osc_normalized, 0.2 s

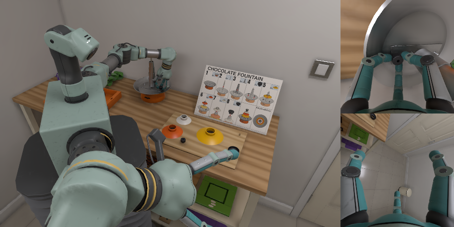R 258 -404 446, 80 19 -57, 46 -81 36, 142, tips 0 -82 147, 71 41 147, -71 41 147. L 462 597 91, -19 17 -97, -97 14 21, 20, tips 0 19 146, 12 -16 146, -16 -4 145. Camera 103 -636 820, 26 76 -59, 95 -32 0

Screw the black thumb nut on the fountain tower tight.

[0.001, 0.002, 0.000, 0.000, 0.000, 0.000, -1.00, 0.000, 0.000, 0.000, 0.000, 0.000, 0.000, 0.000, 0.000, 0.000, 0.003, 0.006, 0.003, -0.025, 0.010, -0.112, 0.94, 0.000, -0.019, -0.013, -0.018, 0.023, -0.021, 0.027, -0.001, -0.020]
